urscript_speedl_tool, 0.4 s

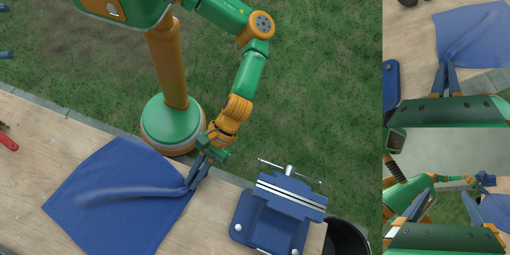R -389 359 361, 99 7 9, 5 40 -91, 80. L -38 647 118, -47 65 -59, -77 1 63, 8. Camera 1545, -5 92 39, 100 6 0

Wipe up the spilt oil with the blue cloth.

speedl(in_tool([-0.001, -0.002, 0.000, 0.00, 0.00, 0.00]), a=5) # right
rq_move(0) # right
speedl(in_tool([0.008, -0.033, 0.008, 0.04, 0.02, -0.04]), a=5) # left
rq_move(237) # left
